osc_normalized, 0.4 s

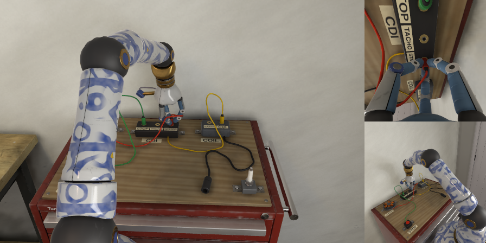R 640 -108 52, 14 -9 -99, 85 -50 16, 8, tips 0 -12 146, 11 6 146, -9 6 146. Base. Camera -283 -184 620, 85 4 -53, 4 -100 0

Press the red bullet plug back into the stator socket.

[0.001, 0.000, 0.016, 0.000, 0.000, 0.000, 0.89, 0.000, 0.000, 0.000, 0.000, 0.000, 0.000, 0.000, 0.000, 0.000, 0.000, 0.000, 0.000]
